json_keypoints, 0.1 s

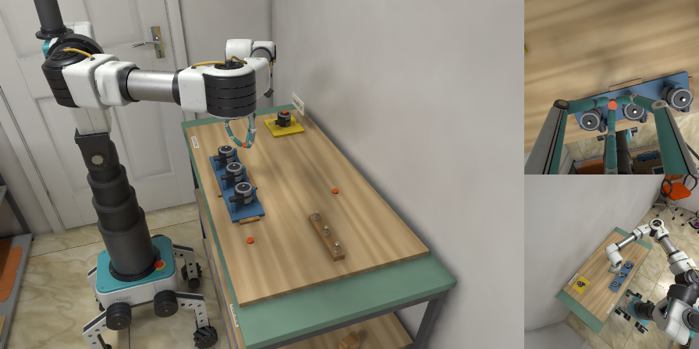R 455 -94 143, 0 -1 -100, -71 -70 0, 15, tips 0 -12 199, 12 7 199, -14 8 199. Base. Camera 211 -1129 782, 22 78 -59, 96 -30 -3
{"arm": {"points": [454.7, -93.0, 262.7, 467.6, -81.3, 142.7, 442.7, -106.0, 142.7], "thumb": [0.0, -11.8, 199.0], "index": [12.2, 7.3, 199.4], "middle": [-13.7, 7.7, 199.0]}, "base": [0.0, 0.0, 0.000]}

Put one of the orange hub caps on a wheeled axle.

{"arm": {"points": [419.8, -45.3, 255.7, 426.9, -38.3, 135.7, 412.5, -52.6, 135.7], "thumb": [0.0, -5.8, 197.0], "index": [2.1, 1.8, 196.0], "middle": [-2.7, 3.7, 195.0]}}
